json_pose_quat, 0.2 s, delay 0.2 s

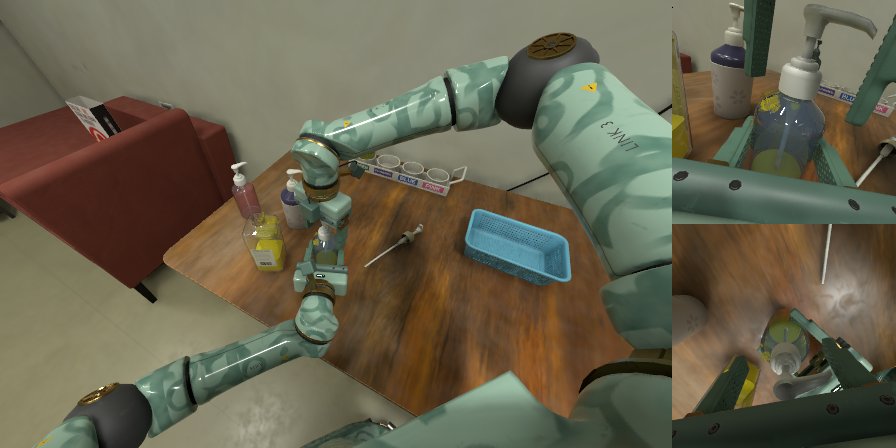R 509 -124 135, -1 0 -100, -87 -50 1, 86. L 514 -128 72, 90 -41 -13, -42 -91 -2, 61. Base. Head -20 48. Camera 167 -27 557, 63 -23 -74, -34 -94 0
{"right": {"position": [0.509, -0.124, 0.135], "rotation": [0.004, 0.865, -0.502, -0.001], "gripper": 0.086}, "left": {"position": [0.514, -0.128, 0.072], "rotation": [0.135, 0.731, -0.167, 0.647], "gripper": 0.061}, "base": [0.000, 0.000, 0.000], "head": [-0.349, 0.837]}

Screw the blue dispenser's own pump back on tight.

{"right": {"rotation": [0.001, 0.997, -0.072, -0.005]}, "left": {"rotation": [0.135, 0.732, -0.167, 0.646], "gripper": 0.057}, "head": [-0.347, 0.837]}
